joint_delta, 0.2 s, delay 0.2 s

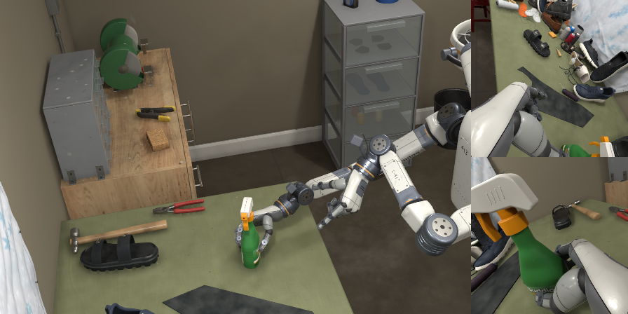R joints 53 11 -35 46 -136 21 -125, 717 -59 60, 44 75 -49, 88 -46 9, 46, tips 16 17 124, 22 78 125, 4 78 126, -13 78 122, -27 74 109. L joints 89 22 -66 104 37 -116 168, 548 76 277, 81 -31 -50, -14 -93 34, 72, tips 15 12 123, 15 -106 124, 6 -44 74, -10 -40 66, -22 -39 60. Torso joints 443. Camera 885 1317 1349, -9 -81 -57, -98 17 -8

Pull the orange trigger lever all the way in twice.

R500501501503498504503528t500481500i500517500m500517500r500517500l500517499 L500500500500500500500499t500500500i500500500m500500500r500500500l500500499
